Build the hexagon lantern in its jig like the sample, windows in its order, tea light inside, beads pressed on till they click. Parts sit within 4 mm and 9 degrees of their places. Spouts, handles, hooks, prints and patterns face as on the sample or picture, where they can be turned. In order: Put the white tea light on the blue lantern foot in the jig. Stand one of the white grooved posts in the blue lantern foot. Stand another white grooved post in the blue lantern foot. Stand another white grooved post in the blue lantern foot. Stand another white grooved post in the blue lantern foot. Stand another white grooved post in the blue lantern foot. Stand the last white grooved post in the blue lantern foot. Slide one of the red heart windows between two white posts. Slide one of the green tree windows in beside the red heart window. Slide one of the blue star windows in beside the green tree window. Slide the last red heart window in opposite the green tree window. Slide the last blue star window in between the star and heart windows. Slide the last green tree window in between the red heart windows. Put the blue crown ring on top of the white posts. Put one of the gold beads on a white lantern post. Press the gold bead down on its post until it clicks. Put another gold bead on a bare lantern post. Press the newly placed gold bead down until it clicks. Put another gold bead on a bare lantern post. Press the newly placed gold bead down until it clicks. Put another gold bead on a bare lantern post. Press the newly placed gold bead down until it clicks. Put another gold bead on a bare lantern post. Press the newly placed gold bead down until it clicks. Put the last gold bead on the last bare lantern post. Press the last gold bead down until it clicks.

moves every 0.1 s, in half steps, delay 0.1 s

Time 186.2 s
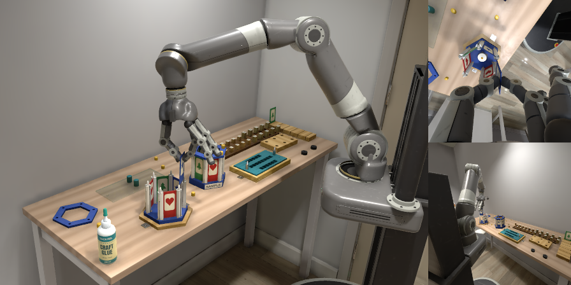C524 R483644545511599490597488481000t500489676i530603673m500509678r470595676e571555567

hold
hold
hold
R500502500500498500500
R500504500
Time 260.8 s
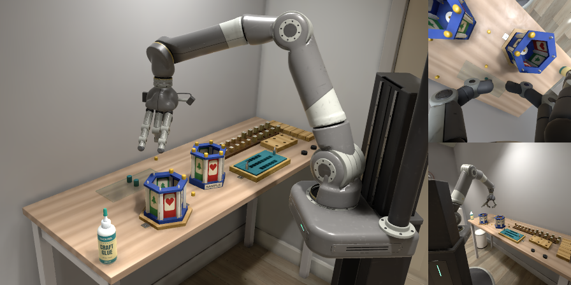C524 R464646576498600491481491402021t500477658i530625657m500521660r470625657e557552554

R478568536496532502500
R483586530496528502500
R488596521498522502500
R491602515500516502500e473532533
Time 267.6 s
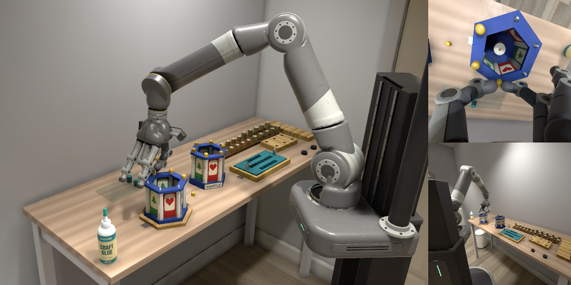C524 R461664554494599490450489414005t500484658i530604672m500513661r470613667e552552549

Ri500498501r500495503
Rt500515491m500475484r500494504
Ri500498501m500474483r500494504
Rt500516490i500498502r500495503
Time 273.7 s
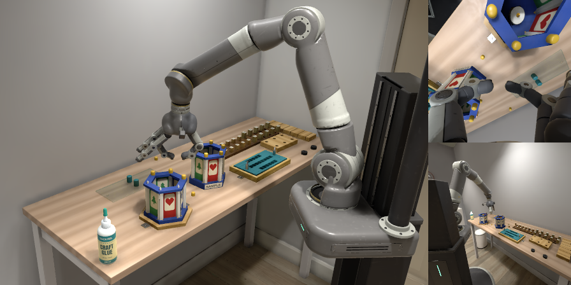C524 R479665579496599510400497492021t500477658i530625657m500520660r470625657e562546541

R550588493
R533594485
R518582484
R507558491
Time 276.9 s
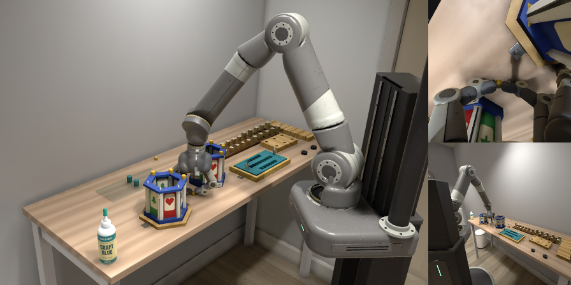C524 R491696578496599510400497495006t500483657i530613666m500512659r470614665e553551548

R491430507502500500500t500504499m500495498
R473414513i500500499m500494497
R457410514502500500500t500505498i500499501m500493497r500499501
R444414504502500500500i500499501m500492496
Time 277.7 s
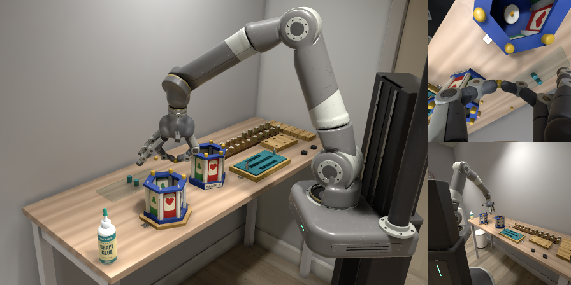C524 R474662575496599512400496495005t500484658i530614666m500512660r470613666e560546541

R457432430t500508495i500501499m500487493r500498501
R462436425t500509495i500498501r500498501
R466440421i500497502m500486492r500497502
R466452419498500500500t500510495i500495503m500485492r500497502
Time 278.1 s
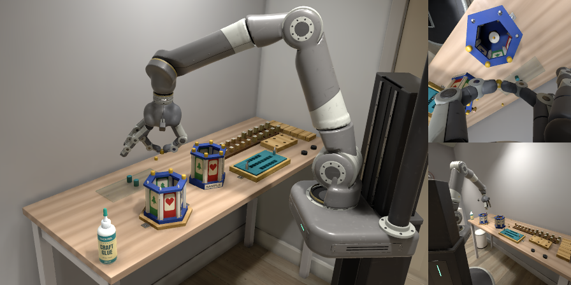C524 R465647559496599513400496495005t500484658i530612667m500512661r470611667e560545535

R468470423t500510494i500496502m500484491r500497502
R474504438498500498500i500497502r500497502
R479536456t500511493i500496502m500483489r500496503
R487570473496500500500i500493504m500483490r500493504
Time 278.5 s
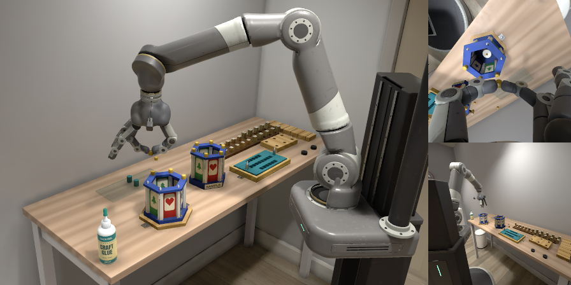C524 R459644544496599512400497495005t500484658i530607670m500512661r470607670e557546532

R492586485t500509495i500492505m500486492r500492504e469514515
R497574494t500511494i500493504m500483490
R498552500t500512492i500494503m500480487r500494503
R500524498t500513492m500479487
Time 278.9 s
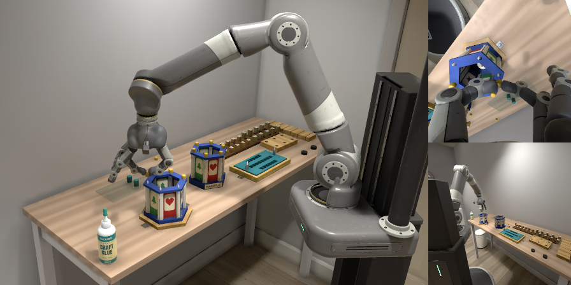C524 R457660541496599510400497496005t500484658i530599674m500512661r470599674e550549534

Rm500480488
Rt500510494i500497501m500484491r500497501
Rm500485491
R500500502
R500504500
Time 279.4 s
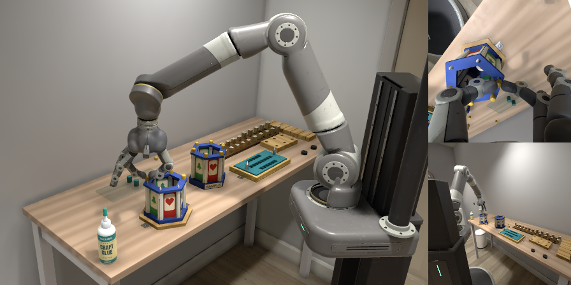C524 R457662541496599510400496495005t500484658i530595676m500512661r470594676e549550534

R502510500
R502512498
R502516498t500511493m500482489
R502520500t500513492i500501500m500479487r500501500
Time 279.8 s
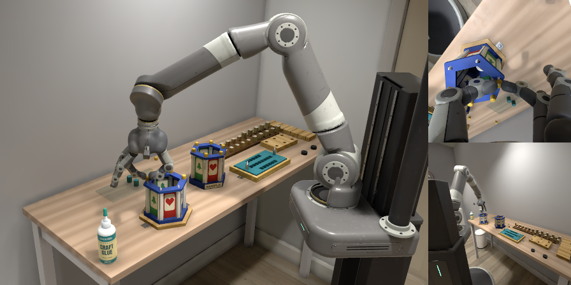C524 R457662541495599510400496495005t500484658i530594676m500513661r470594676e549550534

R498500500500500500500t500515491m500476485
R500500500t500516491m500474483
hold
Ri500499500
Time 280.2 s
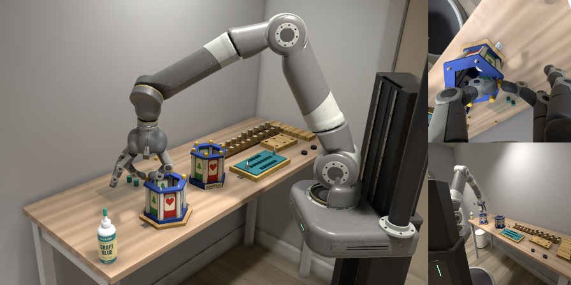C524 R457662540495599510400496495005t500484658i530595676m500513661r470595676e549550534

hold
hold
R502498500500500498500t500517489m500473482
R502496500t500518488m500471480
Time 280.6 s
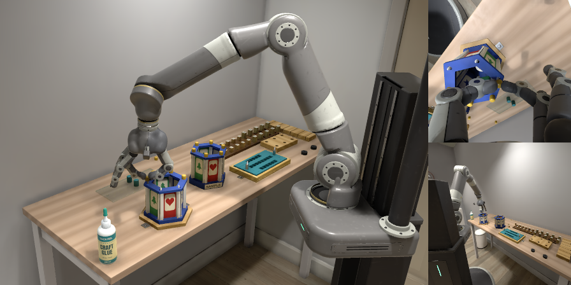C524 R457662540495599510400496495005t500484658i530594676m500513661r470595676e549550534

Rt500519487
Rt500518488m500473481r500499500
Rt500514491i500497501m500478486r500496501
Rt500511493i500495502m500483490r500494502
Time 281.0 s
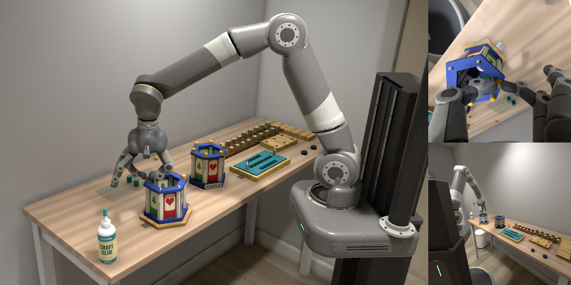C524 R458662540496599510400497495005t500484659i530594676m500512661r470594676e549550534

Rt500510494i500497501m500485492r500497501
R500504500i500501500r500501500
R502508498r500503499
R502512498
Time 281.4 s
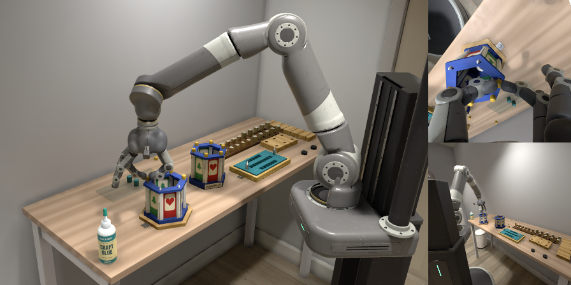C524 R458663540496599510400497495005t500484659i530592677m500512661r470592677e549550534

R500512498
R500510500i500501500r500502499
Rt500511493m500484490
R502506500500500498500t500512492i500501499m500481488
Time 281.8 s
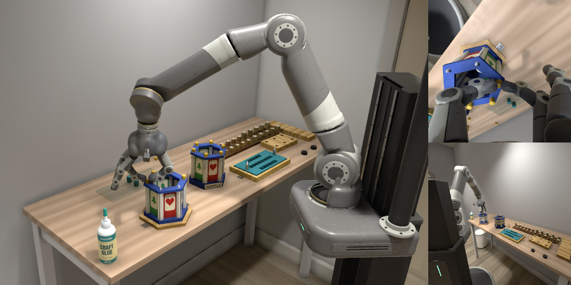C524 R458664540496599510400496495005t500484659i530594677m500512661r470593676e548550534

Rt500514491m500478486
Rt500516489m500476484
Rt500517488m500474482
Rt500513492m500480488
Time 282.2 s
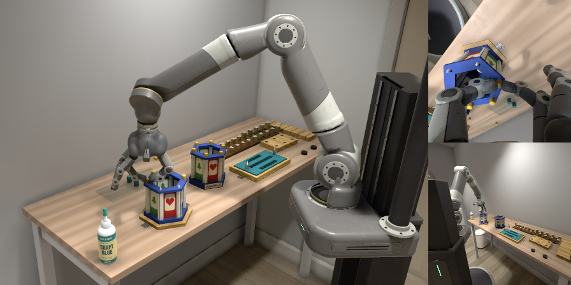C524 R458664540496599510400497495005t500484659i530594676m500512661r470594676e548550534

R500504502t500504498m500493497
R500502502t500499500m500501500
R500502500t500497500m500502500
R500500500t500496500m500504500
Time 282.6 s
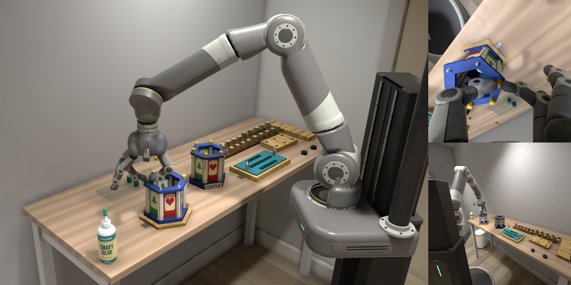C524 R458664540497599510400497495006t500484659i530594676m500512661r470594676e548550534

R501490506t500495500i500502499m500506500r500502499
R499482510t500506499i500531481m500494499r500530481
R499486506t500507499m500494499r500530481
hold
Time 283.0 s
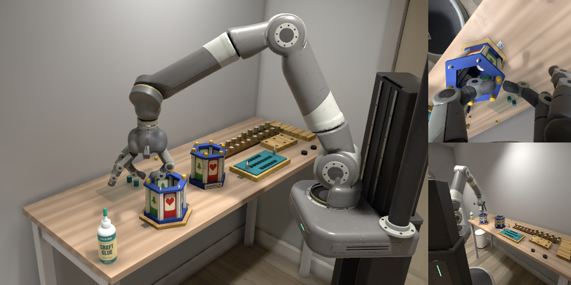C524 R458662541497599510400497495004t500484658i530618663m500512660r470617663e549550534

Rt500505500m500495500
Rm500496500
Rt500504500
Rt500502498i500499500m500495497
Rt500502498i500496503m500496497r500494505
Ri500493506m500495498r500493506
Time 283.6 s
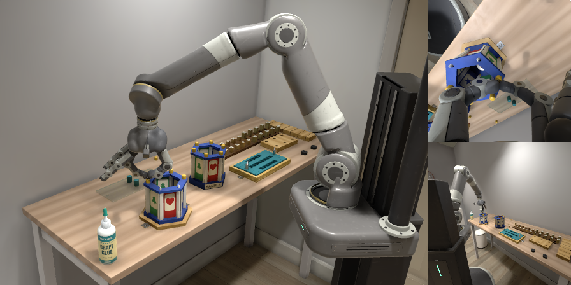C524 R458662541497599510400497495000t500489658i530624657m500508661r470624657e549550534

Ri500494505m500496498r500492506
R500504500i500493505r500493505
R502510502i500493505r500494505
R502512502t500501499i500495504m500497498r500496503
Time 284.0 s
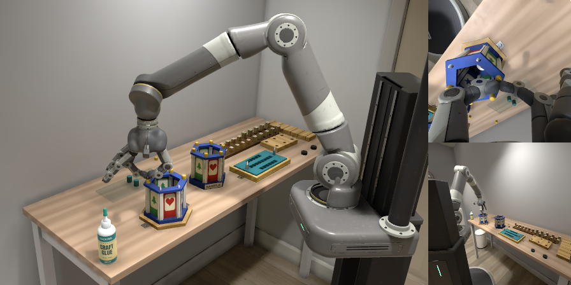C524 R458662541497599510400497495000t500488658i530616663m500508660r470615664e549550534

R500512500i500496503r500497502
R500516500t500506497i500499501m500489494r500499500
R500518502t500513493i500497502m500479487r500498501
R502520502t500516491i500494504m500473482r500493504
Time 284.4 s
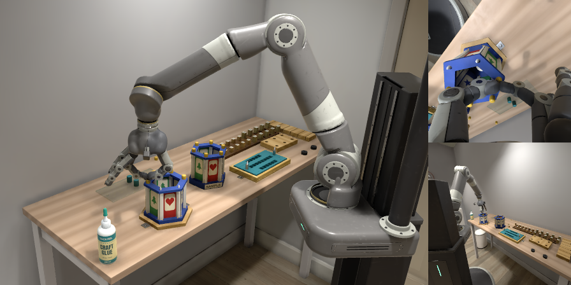C524 R458664541496599510400497495000t500489656i530612667m500507658r470611667e548550535

R502524502i500492505m500474483r500492505
R502528500i500492505r500492505
R502532502i500494503r500492505
R502536502i500495503r500493504
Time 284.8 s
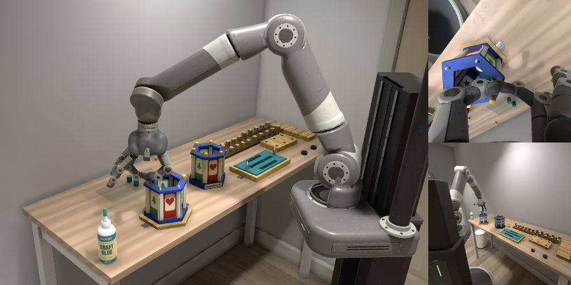C524 R457664541496599510400496495000t500490654i530604672m500507657r470604672e548550535

R502540502i500496502
R502544502i500496502
R496502500500500500500r500498501
Ri500497501m500474486
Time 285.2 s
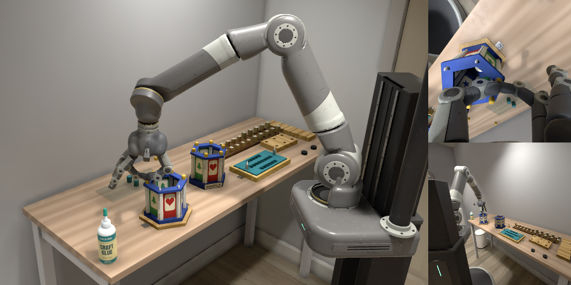C524 R457664541495599510400496495000t500491653i530599675m500507656r470597676e547550535

Rm500475484
Ri500498501
Rm500474483
hold
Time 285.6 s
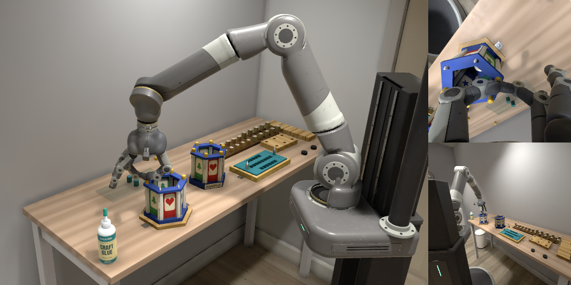C524 R457664541495599510400496495000t500490655i530596676m500506658r470596676e548550534

R502504500m500475483
R500492500t500508495i500507496m500483489r500507496
R500476504t500496500i500520488m500501498r500520488
R504466520t500488502i500521487m500513501r500521487
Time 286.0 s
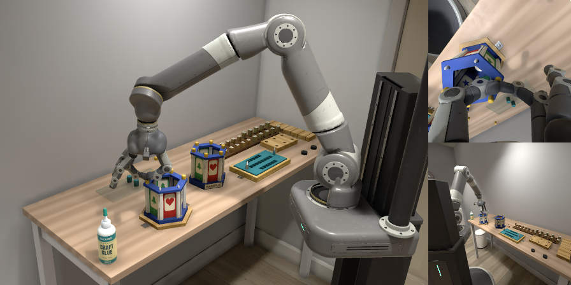C524 R457663541495599510400496495000t500490655i530596676m500506658r470597675e548550534

R508464539t500488502i500516489m500514502r500516489
R513468567498500498500i500513490m500512502r500512490
R515472591498498498500i500509493
R521480604498492496500i500506495
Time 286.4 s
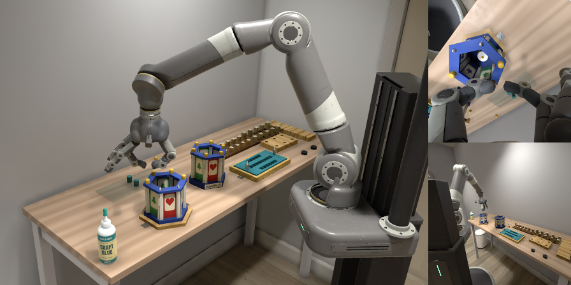C524 R458656550495599510400496495016t500479657i530619662m500519660r470620661e552548536

R523488606495484494500
R525498606493480495500
R527504608493480495500
R529510606493476493500
